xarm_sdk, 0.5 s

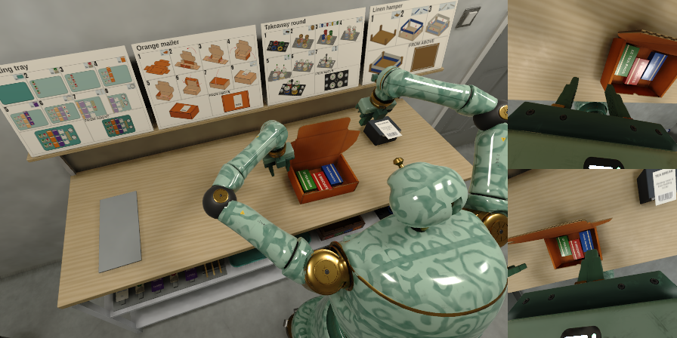R 558 -108 326, 25 0 -97, 1 -100 0, 0. L 532 205 177, 0 -17 -99, 1 -99 17, 50. Base. Camera -61 456 1007, 59 -15 -79, -25 -97 -1
right.set_servo_cartesian([558.1, -107.5, 326.3, -180.0, -14.7, 0.6])
right.set_gripper_position(0)
left.set_servo_cartesian([531.5, 204.9, 176.6, 170.2, -0.1, 0.4])
left.set_gripper_position(385)
base.move(0.0, 0.0, 0.0)

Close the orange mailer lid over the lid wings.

right.set_servo_cartesian([625.5, -50.3, 322.9, -179.9, -15.1, 0.6])
right.set_gripper_position(2)
left.set_servo_cartesian([614.9, 230.0, 189.6, 165.2, 0.0, 0.3])
